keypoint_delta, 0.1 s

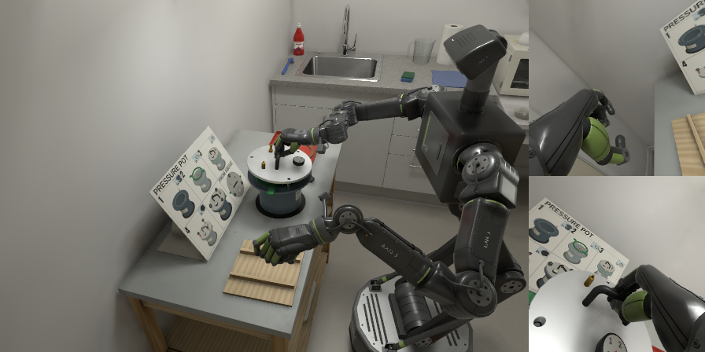R 16 693 1079, -53 84 14, -79 -54 28, 0, tips 16 46 122, 24 50 124, 5 42 119, -10 43 56, -22 42 51. L -20 691 597, -44 89 -5, 89 45 10, 24, tips 17 -20 106, 17 -74 108, 6 -44 74, -10 -40 66, -22 -39 59. Base. Camera 910, -3 59 81, 100 5 0

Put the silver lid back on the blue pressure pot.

R502501499500501501500501501t505537475i492475484m499489492r500500500l501499500 L501500500503502500495497499t499501500i500500500m500500500r500500500l500500500 B500500500
